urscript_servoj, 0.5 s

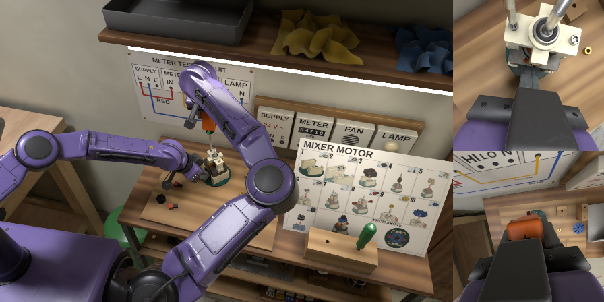R joints 124 46 69 92 -57 -91 73, 608 -236 271, 42 -2 -91, -5 -100 0, 46. L joints 101 -19 53 58 -63 -39 38, 557 -221 35, 36 -40 -84, -75 -66 0, 0. Torso joints 745. Base. Camera -128 -403 947, 66 10 -74, 16 -99 0
servoj([2.1681, 0.8008, 1.1978, 1.5993, -0.9992, -1.5937, 1.2800]) # right
rq_move(129) # right
servoj([1.7662, -0.3299, 0.9277, 1.0155, -1.1016, -0.6781, 0.6655]) # left
rq_move(255) # left
set_torso([0.745])
set_base([0.000, 0.000, 0.0000])

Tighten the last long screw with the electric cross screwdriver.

servoj([2.1896, 0.7868, 1.1925, 1.5680, -0.9609, -1.6254, 1.2916]) # right
rq_move(157) # right
servoj([1.7565, -0.3334, 0.9297, 1.0060, -1.0961, -0.6838, 0.6582]) # left
set_base([0.000, 0.000, -0.0004])
